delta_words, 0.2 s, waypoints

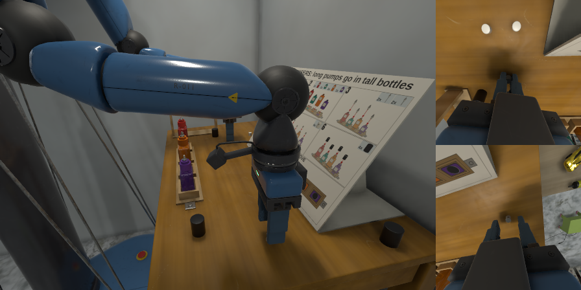R 78 277 277, 0 100 0, 8 0 -100, 41. L 32 297 759, 0 100 0, -3 0 -100, 12. Base. Camera 315, -2 40 92, 100 5 0

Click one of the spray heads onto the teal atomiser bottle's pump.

R right 0 L left 7 up 24 near 8 tipaway 0 close 12 B500500500
